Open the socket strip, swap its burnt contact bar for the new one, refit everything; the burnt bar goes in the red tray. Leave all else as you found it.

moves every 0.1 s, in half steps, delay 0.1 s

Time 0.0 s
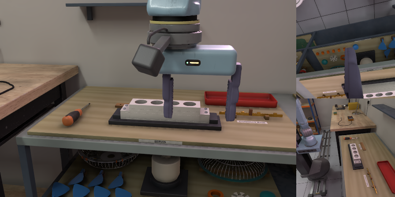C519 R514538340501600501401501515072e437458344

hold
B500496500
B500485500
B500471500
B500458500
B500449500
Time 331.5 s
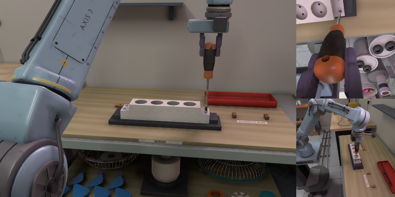C519 R550535444500600502597501475031e486481393

R489504491500616500500
R488504493500614500500
R489500496500588500500e476504514
R494492499500542500500e490498501
R502488501500486500500
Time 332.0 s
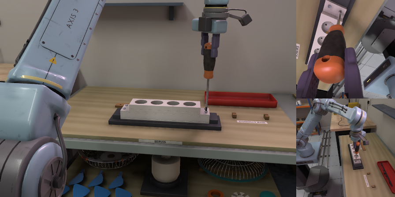C519 R548535441500600501539501408031e480482396

R510492503500430500500
R512498507500398500500
R510500511500390500500
R507498511500390500500
R505498512500388500500
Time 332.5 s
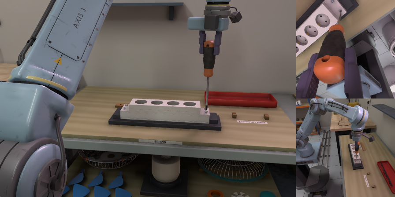C519 R550534443500600501592500460031e487481392

R504500514502388501500
R501502514499390502500
R498500515500388500500
R492500514500386500500
R491498511500390500500
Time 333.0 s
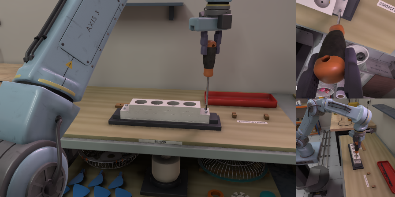C519 R550534447499600501579500561031e493481389

R489500510500388500500
R487502506500388500500
R485500502500388500500
R486498501500388500500
R488498497500390500500
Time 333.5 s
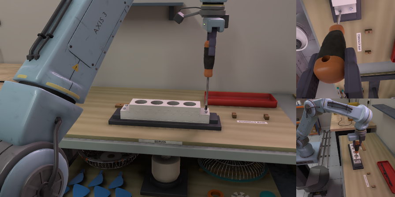C519 R546534449499600501485499599031e496479385

R487500495500386500500
R489500491500390500500
R490500489500392500500
R491500488500392500500
R494500487500392500500
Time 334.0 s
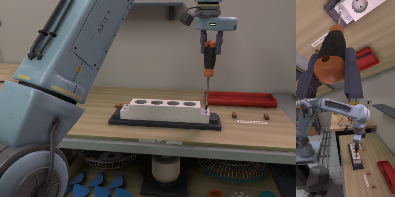C519 R543534447500600500407500536031e498477379

R498500487501394498500
R501498487501396498500
R503498488500398500500
R506500490500398500500
R509502489500398500500
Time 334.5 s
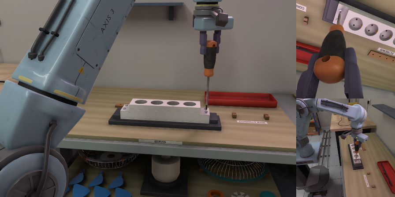C519 R543533443501600500419501441031e501475374

R509500489500398500500
R511500493500398500500
R512500495500400500500e529510487
R513500498499398502500
R513500498500408500500
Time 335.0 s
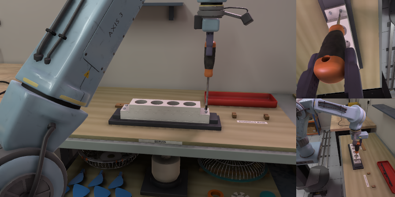C519 R546534441501600501503501400031e508477370

R507506500500442500500
R503512499
R499510502
R500504500
hold
